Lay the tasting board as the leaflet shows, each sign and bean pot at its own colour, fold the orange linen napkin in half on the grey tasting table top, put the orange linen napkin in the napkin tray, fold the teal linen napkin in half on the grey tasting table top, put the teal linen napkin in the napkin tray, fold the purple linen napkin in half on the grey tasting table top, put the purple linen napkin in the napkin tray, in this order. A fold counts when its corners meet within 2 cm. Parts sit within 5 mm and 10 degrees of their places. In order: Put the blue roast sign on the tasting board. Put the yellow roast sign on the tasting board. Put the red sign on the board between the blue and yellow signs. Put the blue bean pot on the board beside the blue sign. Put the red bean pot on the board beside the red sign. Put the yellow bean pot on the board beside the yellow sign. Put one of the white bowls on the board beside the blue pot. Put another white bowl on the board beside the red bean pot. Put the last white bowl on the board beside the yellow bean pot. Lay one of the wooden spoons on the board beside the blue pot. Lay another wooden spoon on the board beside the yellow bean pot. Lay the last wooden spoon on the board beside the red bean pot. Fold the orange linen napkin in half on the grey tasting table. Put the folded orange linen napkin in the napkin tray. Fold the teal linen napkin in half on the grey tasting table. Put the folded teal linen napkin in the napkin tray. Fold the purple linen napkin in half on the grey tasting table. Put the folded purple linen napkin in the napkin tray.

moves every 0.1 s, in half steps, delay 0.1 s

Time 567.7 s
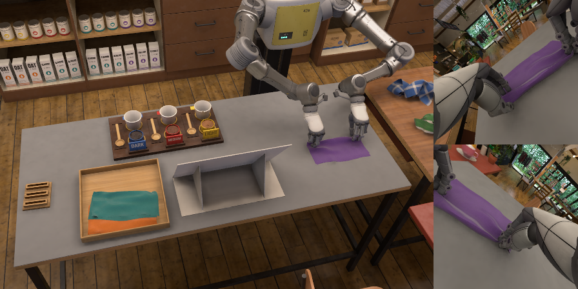C547 R619845575502600492524492403000t517543636i526555636m507555636r489547560e534753612 L666845587503598480486521597025t515470634i526429635m507429635r489457572e731800678

Rt503521493
Rt503521493
Rt503521493 L498498501
Rt503521492
Rt503521492
Rt502520493 L498498501
Rt503521493
Rt503521493 L498498501
Rt503521493
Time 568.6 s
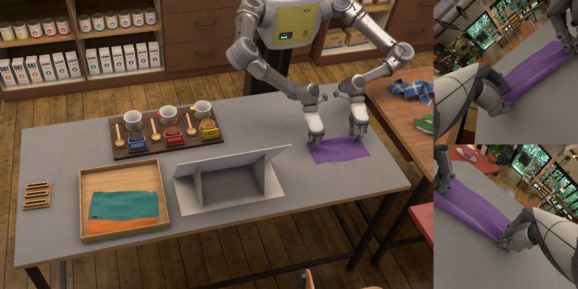C547 R619845575502600492524492403000t517543636i526554636m507555636r489547560e534753612 L666845586503598480486521597025t515470634i526429635m507429635r489457572e731800678

Rt503521493 Lt501497500i500503500m500503500
Rt503521493 Lt500498500i500501500m500501500
Rt503521493 Lt501494499i499503500m500503499r500500499
Rt503521493 L500500503t500498500i500502500m500503500
Rt503521493 Lt500498500i500501500m500501500
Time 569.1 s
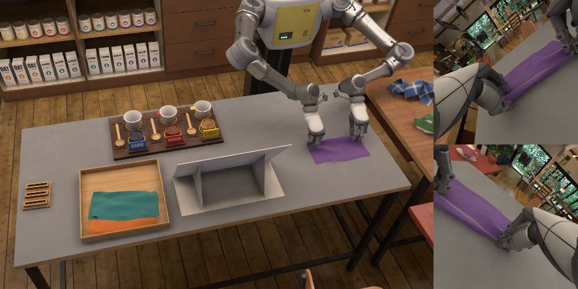C547 R619845575502600492524492403000t517543636i526554636m507555636r489547560e534753612 L666845586503598480486521597020t516467634i525431635m507431635r489457572e731800678

Rt503521493 Lt500494499i500503499m500503499r500500499
Rt503521493 Lt501488496i499506498m500506497r500500497
Rt503521493 Lt501487496i499507498m500506498r500500497
Rt503521493 Lt500493498r500500497
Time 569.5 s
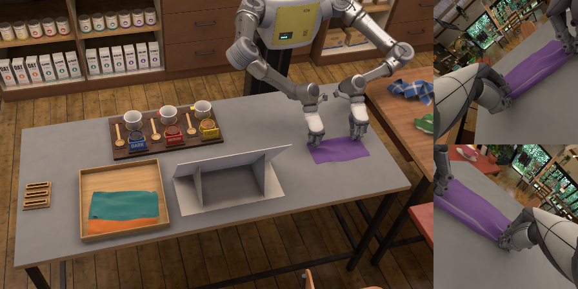C547 R619845575502600492524492403000t517543636i526555636m507555636r489547560e534753612 L666845586503598480486521597005t517458632i525436634m507437633r489456569e731800678

Rt503521493 Lt499498500r500500497
Rt503521492 Lt499501500i500500501r500500497
Rt503521492 Lt499503501m500500501r500499497
Rt502520493 Lt499504501i501499500m500499501r500499497
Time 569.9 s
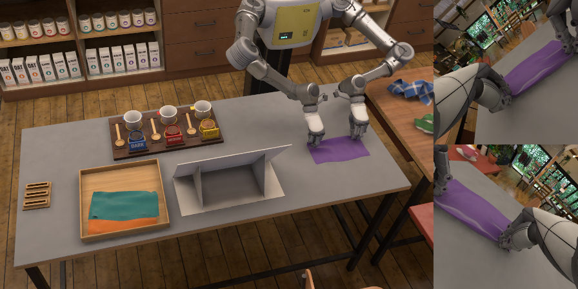C547 R619845575502600492524492403000t517543636i526554636m507555636r489547560e534753612 L666845586503598480486521597001t518455631i525438634m507439633r489456565e731800678

Rt503521493 Lt499504502i501499500r500499498
Rt503521493 Lt499508502i501496501m500496501r500501506
Rt503521493 Lr500501506
Rt503521493 Lm500497501r500501506
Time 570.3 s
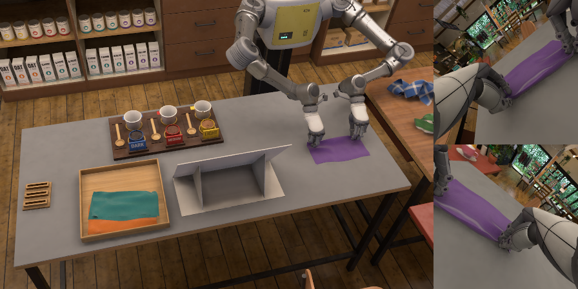C547 R619845575502600492524492403000t517543636i526554636m507555636r489547560e534753612 L666845586503598480486521597010t517462634i526435635m507436635r489456567e731800678

Rt503521493 Lr500500504
Rt503521493 Lt500500501i500501500m500500501
Rt503521493 Lt501496500i500504500m500504500r500500501
Rt503521493 L498498504i500505500m500505500
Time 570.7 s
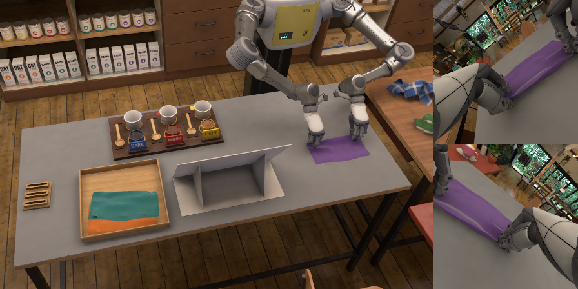C547 R619845575502600492524492403000t517543636i526554636m507555636r489547560e534753612 L666845586503598480486521597014t516465634i526435635m507434636r489457572e731800678

Rt503521493 Lt501495500i500505500m500506500
Rt503521493 Li500505500m500505500
Rt503521493 Lt500497500i500505500m500506500
Rt503521493 Lt501496500i500506500m500506500
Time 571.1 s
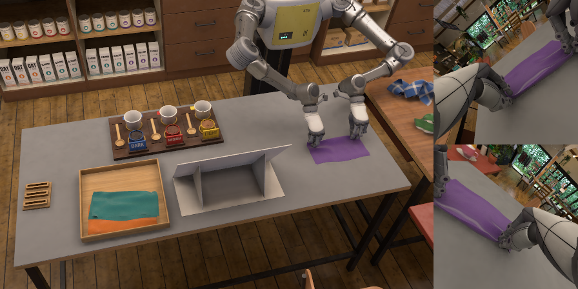C547 R619845575502600492524492403000t517543636i526555636m507555636r489547560e534753612 L666845587503598480486521597001t517459634i526441636m507442636r489457571e731800678

Rt503521493 Lt501496500i499506499m500506499
Rt503521492 Lt501495500i499506498m500505499
Rt503521492 Lt501497499i499503499m500502499
Rt502520493 Lt501491498i499504499m499505498r500500499
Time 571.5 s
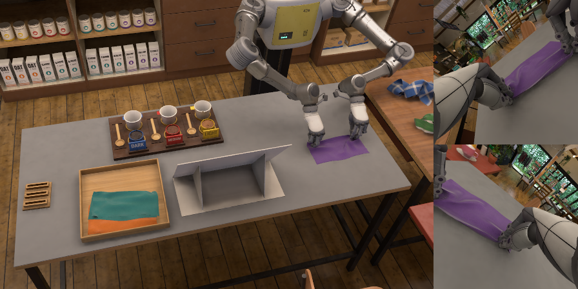C547 R619845575502600492524492403000t517543636i526554636m507555636r489547560e534753612 L666845587503598480486521597000t517459636i526446636m507445636r489457571e731800678

Rt503521493 Lt502487496i498507498m499507497r500500497
Rt503521493 Lt502486495m499507496r500500497
Rt503521493 Lt502485495m499507496r500500497
Rt503521493 L500500503t502485495r500500497
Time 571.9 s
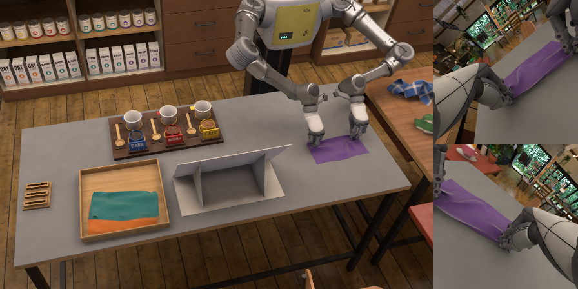C547 R619845575502600492524492403000t517543636i526554636m507555636r489547560e534753612 L666845587503598480486521597000t517459635i526446636m507446636r489457568e731800678

Rt503521493 Lt502485496m499507497r500500497
Rt503521493 Lt502485496r500500497
Rt503521493 Lt502486496r500499497
Rt503521493 Lt502485495i497507497m499508496r500499497
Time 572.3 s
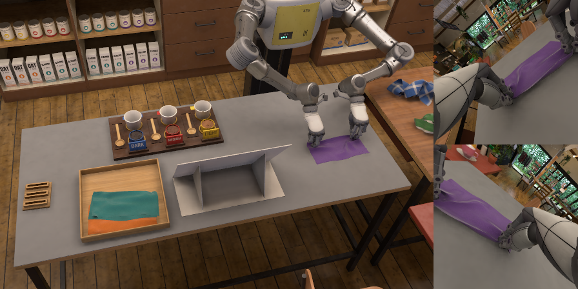C547 R619845575502600492524492403000t517543636i526554636m507555636r489547560e534753612 L666845587503598480486521597000t517459636i527446636m507446637r489457565e731800678

Rt503521493 Lt502485495r500499497
Rt503521493 Lt502485495r500499498
Rt503521493 Lt502486495i498508497
Rt503521493 Lt502486495r500498499
Rt503521493 Lt502486495
Rt503521492 Lt502485495
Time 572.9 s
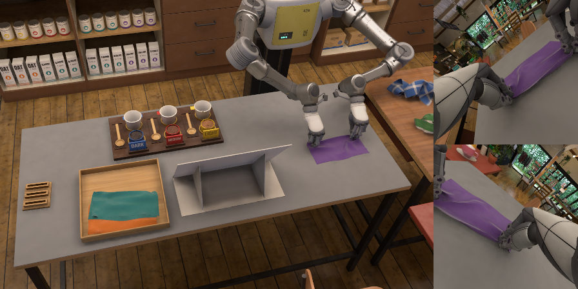C547 R619845575502600492524492403000t517543636i526555636m507555636r489547560e534753612 L666845587503598480486521597000t517459635i527446636m507446636r489454561e731800678

Rt503521492 Lt502484495
R500496503t502520493 L500496503t502481494i497509497m499509495
R500494503t503521493e507496500 L500492503t502481493
R500490503t503521493e503490500 L498488501t502481493
R500486503t503521493e506490501 L498486501t502481493
R498484501t503521493 L500486503t502481493
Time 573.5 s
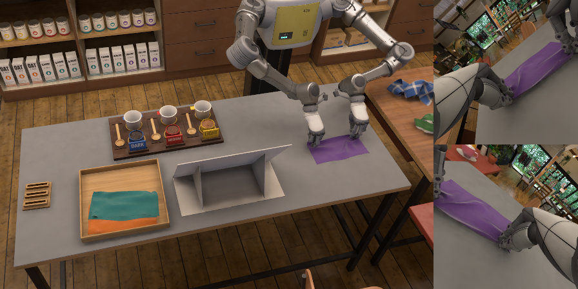C547 R620845575502600492524492403000t517543636i526554636m507555636r489547560e535752613 L666844587503598480486521597000t517459635i527447635m507446636r489453560e731800678

R498484501t503521493 L500484503t502481493
R500484503t503521493 L500484500t502481493e501486494
R501484502t503521493 L498484501t502481493
Rt503521493 Lt502481493
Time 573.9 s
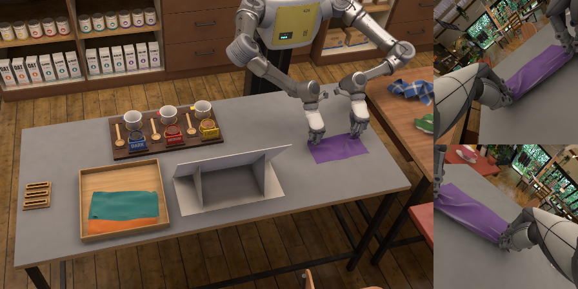C547 R619842575502600492523492403000t517543636i526554636m507555636r489547560e534750613 L666841587503598480486521597000t517459635i527447635m507446636r489453560e731798677

Rt503521493 L500494503t502481493
Rt503521493 Lt502481493
Rt503521493 Lt502481493
Rt503521493 L498498501t502481493
R498496501t503521493 Lt502481493
R498488501499500498500t503521492 L498490501t502481493
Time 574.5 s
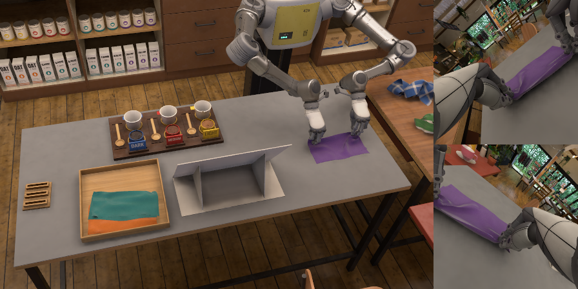C547 R620841575502600492524492403000t517543636i526555636m507555636r489547560e534749613 L666840587503598480486521597000t517459635i527447635m507446636r489453560e731797677

R498480501496500498500t503520492 L498480501t502481493
R498474501494500499500t502520493 L500474500t502481493
R498472501494498499500t503521493 L500472500t502481493
R500474500t503521493 L500474500t502481493
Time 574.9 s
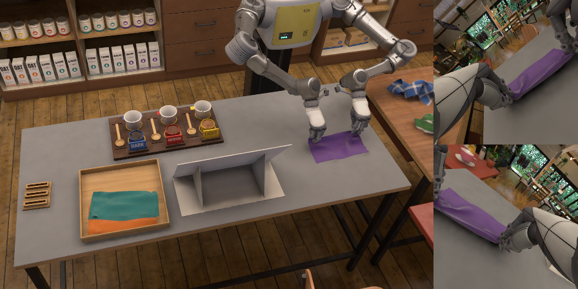C547 R620837575503599490523489403000t517543636i526554636m507554636r489547560e533748614 L666837587503598479486521597000t517459635i527447635m507446636r489453560e732795677

R500474500496500498500t503521493 L500474500t502481493
R500474500494500499500t503521493 L499472498t502481493
R500472500494500499500t503521493e500484503 L499472498t502481493
R500472500494498499500t503521493e502486503 L500474500499502498500t502481494
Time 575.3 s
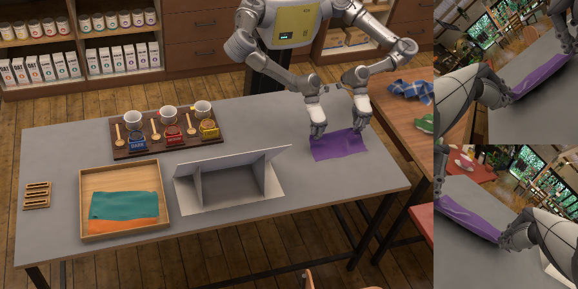C547 R620832574503599486524486404000t517543636i526554636m507554636r489547560e532745614 L666832586503598480486521597000t517459635i527447635m507447636r489453560e732792676

R500474503496498498500t503521493e498488504 L501474502t502481494
R498474501496500498500t503521493 L500472500t502481493
R500472500494500499500t503521493 L499472498t502481493m499510495e500478493
R500474500494500499500t503521493 L499472498t502481493
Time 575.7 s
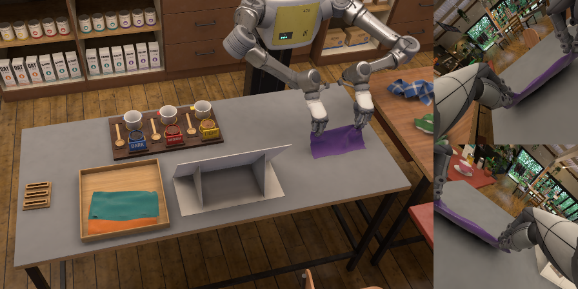C547 R620827574505599484525483405000t517543636i526554636m507555636r489547560e531742615 L666827586503598479487521597000t517458635i527447636m507446636r489453560e732789675

R500474500496498498500t503521493 L500474500t502481493
R500470500497498500500t503521493 L500468500t502481493
R498464501t503521493 L500462500t502481493
R498460501t503521493 L498460501t502481493
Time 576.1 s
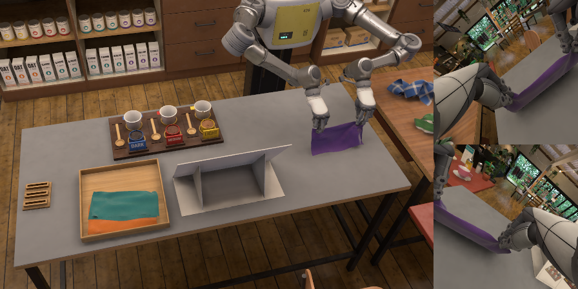C547 R620821573506598480525479405000t517543636i526554636m507555636r489547560e529739616 L666821585503598479487521597000t517458635i527447635m508447636r489453560e733785674

R498458501t503521493 L498460501t502481493
R500458503t503521493e502474509 L500460500t502481493
R501458502t503521493e503470510 L500460500t502481493
R500460500t503521493e502474509 L500458503t502481493
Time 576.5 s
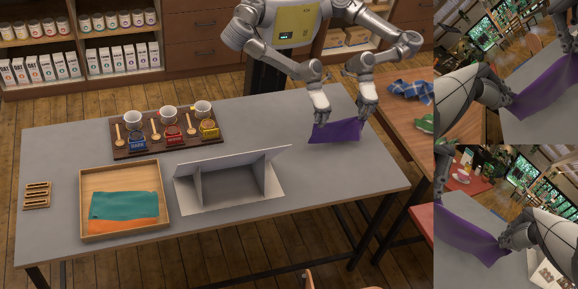C547 R620813573506598480525479406000t517543636i526554636m507555636r489547560e528734618 L666813585503598479487521597000t517459635i527447635m508447636r489453560e733781673

R498460501t503521493e499478508 L500460503t502481493
R498460501t503521493e499478508 L500458500t502481493
R500460503t503521493e500478510 L500460500t502481493
R501458502t503521493e500478510 L500460500t502481493
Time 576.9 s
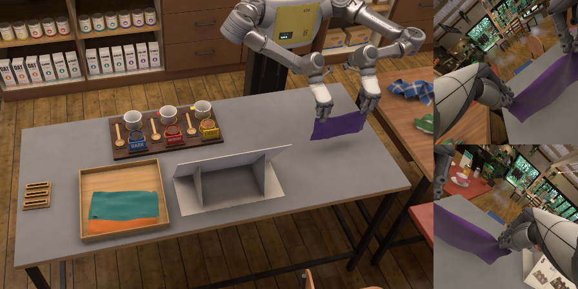C547 R620805573505598480525479405000t517543636i526554636m507555636r489547560e527728621 L666804585503598479487521597000t517459635i527447635m508447636r489453560e733775672

R500460503t503521493e500480510 L500460500t502481493
R498460501t503521493e500480510 L500460500t502481493
R498462501t503521493e502480509 L498460501t502481493
R498472501t503521493 L500472503t502481493
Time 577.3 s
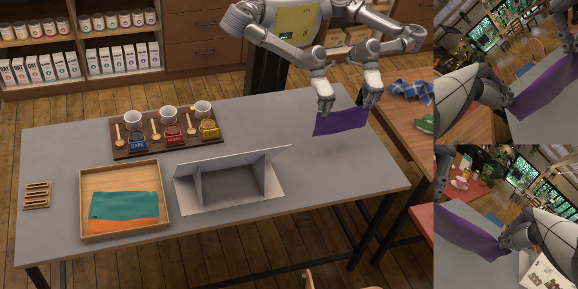C547 R620796573506598480525479405000t517543636i526554636m507555636r489547560e527723623 L666796584503598479487521597000t517459635i527447635m508447636r489453560e732770671

Rt503521493 Lt502481493
Rt503521493 Lt502481493
R500498500t503521493 Lt502481493
Rt503521493 L498498501t502481493
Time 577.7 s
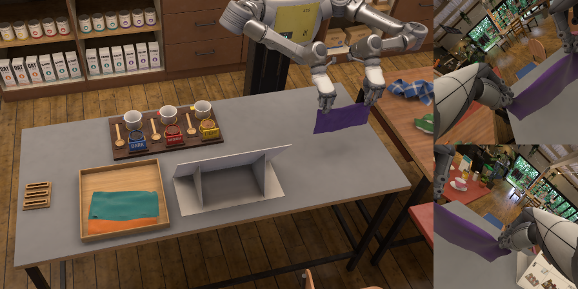C547 R620793573505598480525479405000t517543636i526554636m507555636r489547560e526721624 L667793584503598479487521597000t517459635i527447635m508447636r489453560e732768671

Rt503521493 Lt502481493
Rt503521493 Lt502481493
R500498503t503521493 Lt502481493
Rt503521493 Lt502481493
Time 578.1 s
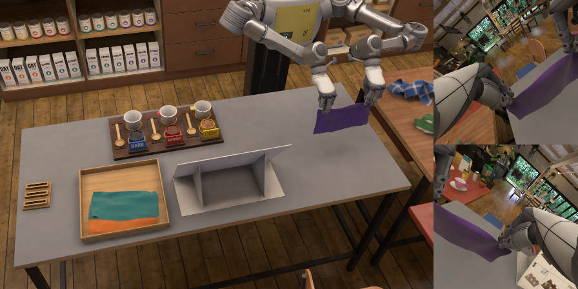C547 R620793573505598480525479405000t517543636i526554636m507555636r489547560e526721624 L666793584503598479487521597000t517459635i527447635m508447636r489453560e732768671

Rt503521493 Lt502481493
Rt503521493 Lt502481493
Rt503521493 Lt502481493
Rt503521493 Lt502481493 B500496500
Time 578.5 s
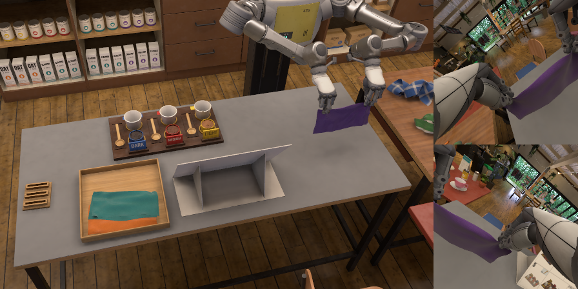C547 R620793573505598480525479405000t517543636i526554636m507555636r489547560e526721624 L666793584503598479487521597000t517459635i527447635m508447636r489453560e732768671

Rt503521493 Lt502481493 B500491500
Rt503521493 Lt502481493 B501486500
Rt503521493 Lt502481493 B501481500
Rt503521493 Lt502481493 B501475500
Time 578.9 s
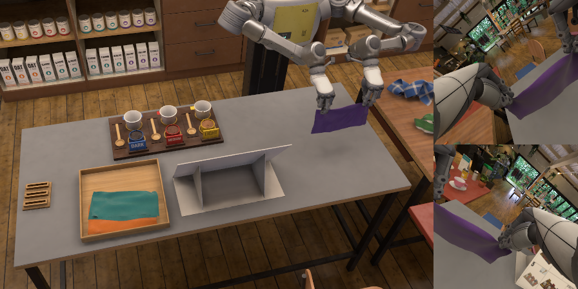C547 R618793572505598480525479405000t517543636i526554636m507555636r489547560e523721623 L665793584503598479487521597000t517459635i527447635m508447636r489453560e729768670

Rt503521493 Lt502481494 B501470500
Rt503521493 Lt502481494 B502466500
Rt503521493 Lt502481493 B502461500
Rt503521493 Lt502481493 B502456500
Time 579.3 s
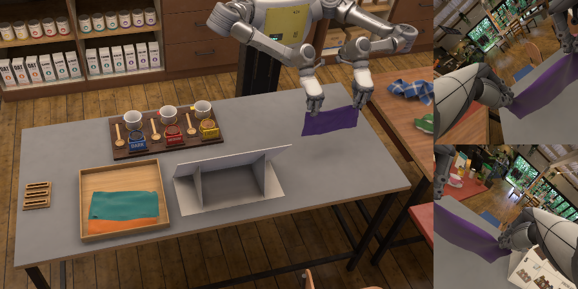C547 R605793568505598480525479405000t517543636i526554636m507555636r489547560e512721620 L652793580503598479487521597000t517459635i527447635m508447636r489453560e718768667

Rt503521493 Lt502481493 B502452500
Rt503521493 Lt502481493 B502448500
Rt503521493 Lt502481493 B502445499
Rt503521493 Lt502481493 B502441499
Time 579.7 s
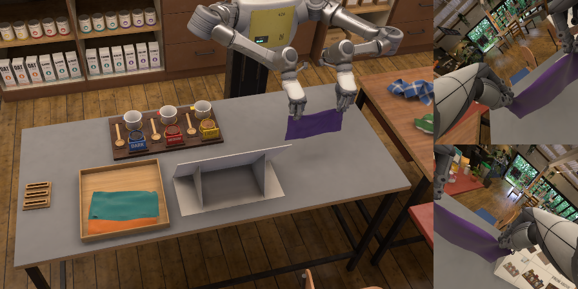C547 R586793562505598480525479405000t517543636i526554636m507555636r489547560e493721614 L633793574503598479487521597000t517459635i527447635m508447636r489453560e699768661

Rt503521493 Lt502481493 B502437500
Rt503521493 Lt502481493 B503434500
Rt503521493 Lt502481493 B503432500
Rt503521493 Lt502481493 B503430500
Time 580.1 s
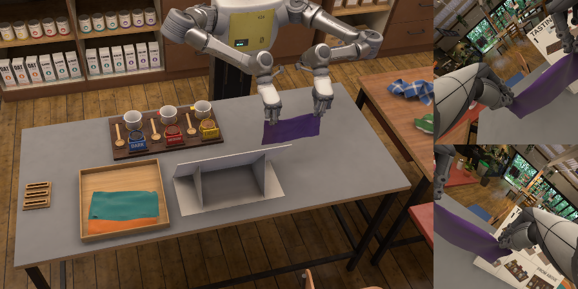C547 R565793556505598480525479405000t517543636i526554636m507555636r489547560e467721606 L611793567503598479487521597000t517459635i527447635m508447636r489453560e673768653

Rt503521493 Lt502481493 B503428500
Rt503521493 Lt502481493 B503426499
Rt503521493 Lt502481493 B503425499
Rt503521493 Lt502481493 B503424500
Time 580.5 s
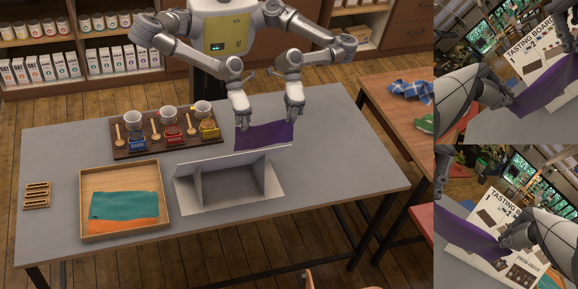C547 R532793546505598480525479405000t517543636i526554636m507555636r489547560e438721597 L578793557503598479487521597000t517459635i527447635m508447636r489453560e644768644

Rt503521493 Lt502481493 B503423500
Rt503521493 Lt502481493 B503423500
Rt503521493 Lt502481493 B503424500
Rt503521493 Lt502481493 B503424500
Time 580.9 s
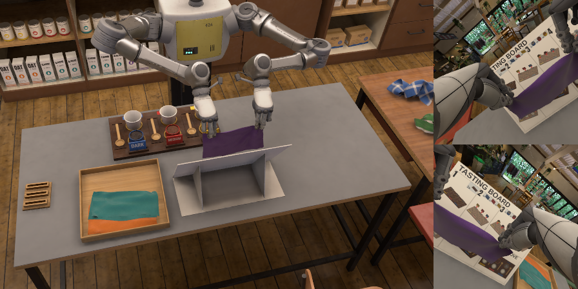C547 R500793536505598480525479405000t517543636i526554636m507555636r489547560e407721588 L547793548503598479487521597000t517459635i527447635m508447636r489453560e613768635

Rt503521493 Lt502481493 B503425500
Rt503521493 Lt502481493 B503427499
Rt503521493 Lt502481493 B503428499
Rt503521493 Lt502481493 B503431500
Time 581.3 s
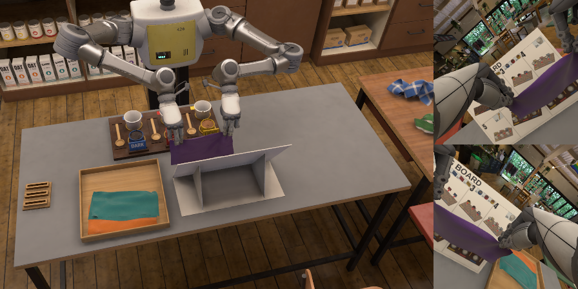C547 R469793527505598480525479405000t517543636i526554636m507555636r489547560e376721579 L516793538503598479487521597000t517459635i527447635m508447636r489453560e582768625

Rt503521493 Lt502481493 B503433500
Rt503521493 Lt502481493 B503436500
Rt503521493 Lt502481493 B503438500
Rt503521493 Lt502481493 B502442500
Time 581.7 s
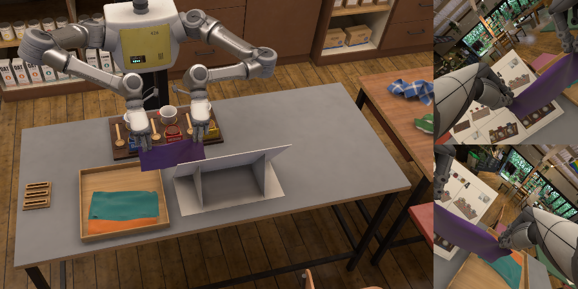C547 R442793519505598480525479405000t517543636i526554636m507555636r489547560e349721570 L488793530503598479487521597000t517459635i527447635m508447636r489453560e555768617

Rt503521493 Lt502481493 B502445500
Rt503521493 Lt502481493 B502449500
Rt503521493 Lt502481493 B502453500
Rt503521493 Lt502481493 B502458499
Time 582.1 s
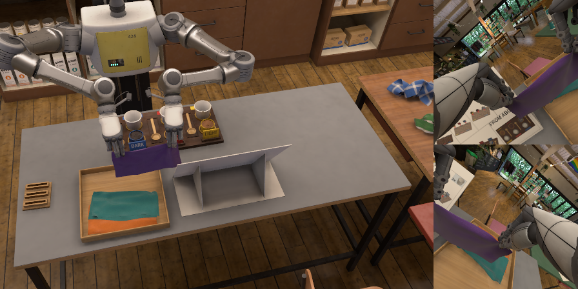C547 R419793512506598480525479405000t517543636i526554636m507555636r489547560e326721564 L465793523504598479487521597000t517459635i527447635m508447636r489453560e532768610

Rt503521493 Lt502481493 B502463499
Rt503521493 Lt502481493 B501468500
Rt503521493 Lt502481493 B501472500
Rt503521493 Lt502481493 B501477500
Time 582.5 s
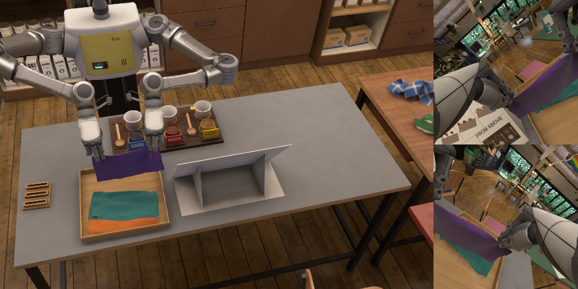C547 R403793507506598480525479405000t517543636i526554636m507555636r489547560e310721559 L450793518504598479487521597000t517459635i527447635m508447636r489453560e516768605

Rt503521493 Lt502481493 B501482500
Rt503521493 Lt502481493 B500487500
Rt503521493 Lt502481493 B500493500
Rt503521493 Lt502481493
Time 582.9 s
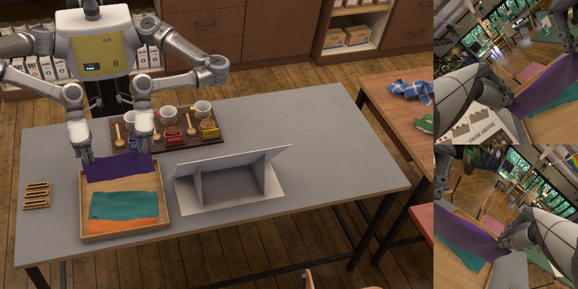C547 R395793505506598480525479405000t517543636i526554636m507555636r489547560e302721557 L442793516504598479487521597000t517459635i527447635m508447636r489453560e509768603

Rt503521493 Lt502481493
Rt503521493 Lt502481493
Rt503521493 Lt502481493
Rt503521493 Lt502481493
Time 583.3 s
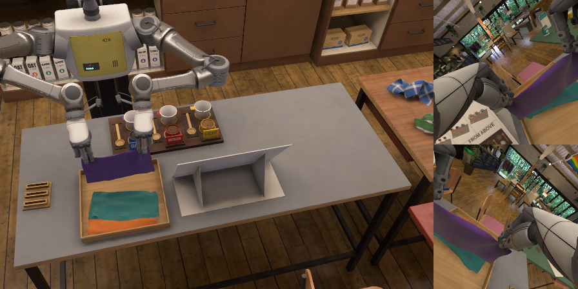C547 R396793505505598480525479405000t517543636i526554636m507555636r489547560e302721557 L442793516503598479487521597000t517459635i527447635m508447636r489453560e508768603

Rt503521493 Lt502481493
Rt503521493 Lt502481493
Rt503521493 Lt502481493
Rt503521493 Lt502481493
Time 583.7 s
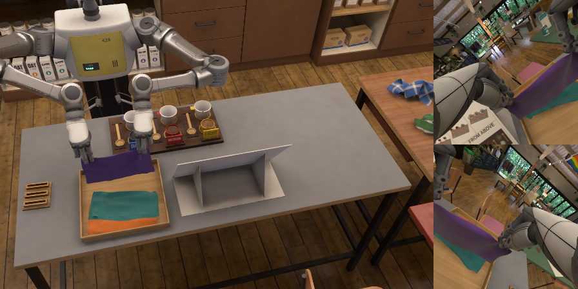C547 R395793505505598480525479405000t517543636i526554636m507555636r489547560e302721557 L442793516503598479487521597000t517459635i527447635m508447636r489453560e508768603

Rt503521493 Lt502481493
Rt503521493 Lt502481493
Rt503521493 Lt502481493
Rt503521493 Lt502481493
R499500498t503521493 L499500498t502481493
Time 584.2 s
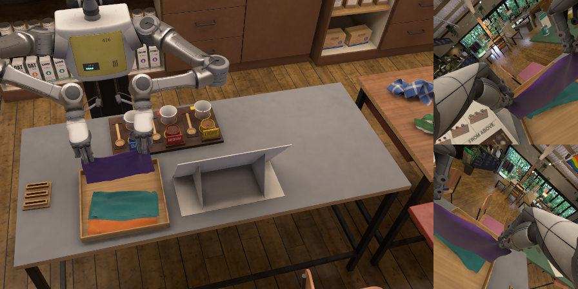C547 R395793505505598480525479405000t517543636i526554636m507555636r489547560e302721557 L442793516503598479487521597000t517459635i527447635m508447636r489453560e508768603

R501502492t503521493 L501502492t502481493
R501506482t503521493 L503506480t502481493
R503510470t503521493 L505510469t502481493
R504514465t503521493 L505514464t502481493
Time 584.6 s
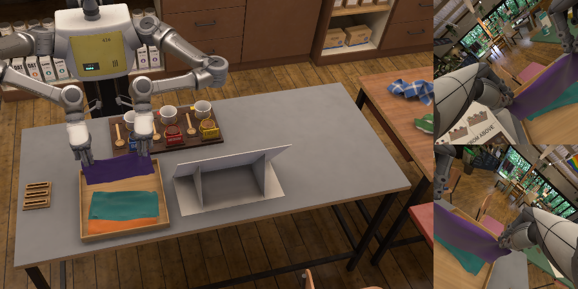C547 R396794502505598480525479405000t517543636i526554636m507555636r489547560e303722556 L442794513503598479487521597000t517459635i527447635m508447636r489453560e507769602

R506514461t503521493 L504514462t502481493
R506514461t503521493 L506514461t502481493
R504514462t503521493e520518487 L506514461498502501500t502481494
R503514460t503521493e522514489 L506514461t502481494
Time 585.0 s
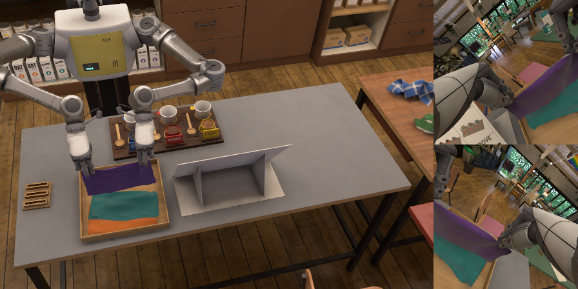C547 R397798493505598481525480405000t517543636i526554636m507555636r489547560e305726553 L444798504503598480487521597000t517459635i527447635m508447636r489453560e504771599

R506514461t503521493e520520487 L506514461t502481493
R504516462t503521493e519526486 L504514462t502481493
R503516463t503521493e519526486 L504516462t502481493
R503518468t503521493e516524488 L503516468t502481493
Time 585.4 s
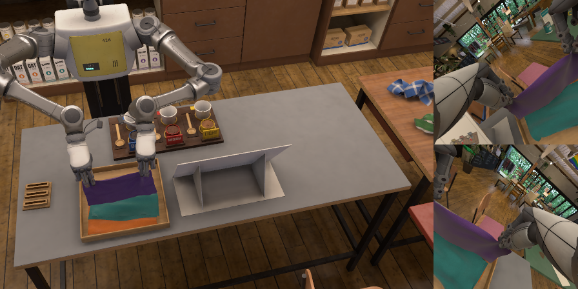C547 R398801484505598481525480405000t517543636i526554636m507555636r489547560e309729551 L445801495503598480488520597000t517459635i527447635m508447636r489453560e501773596

R502520476t503521493 L502520476t502481493
R502522486t503521493 L502524486t502481493
R502522493t503521493 L501524492t502481493
R500522497t503521493 L500522497t502481493
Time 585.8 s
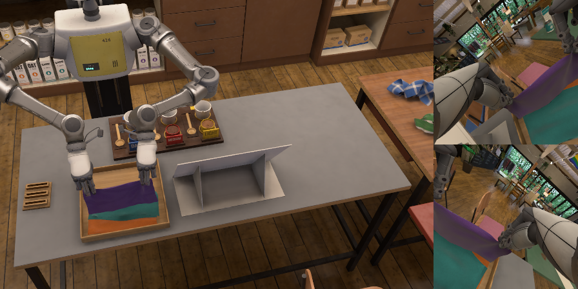C547 R399806479505598480525480405000t517543636i526554636m507555636r489547560e312733549 L446806490503598479488521597000t517459635i527447635m508447636r489453560e498775594

R498522501t503521493 L500522500500502500500t502481493
R500520503t503521493 L500520503t502481493
R500518503t503521493 L500516503t502481493
R500512503t503521493 L500512503t502481493
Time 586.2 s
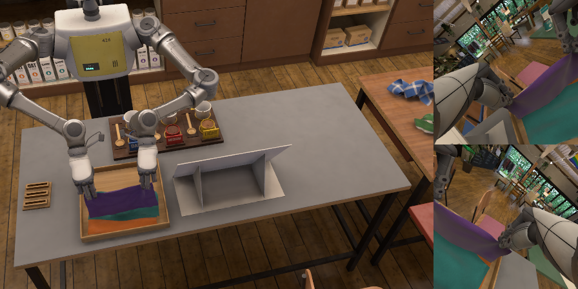C547 R399811479505598480525480405000t517543636i526554636m507555636r489547560e312737548 L446811489502598480489521597000t517459635i527447635m508447636r489453560e498779594

Rt503521493 L500506503t502481493
Rt503521493 Lt502481493
Rt503521493 Lt502481493
Rt503521493 Lt502481493
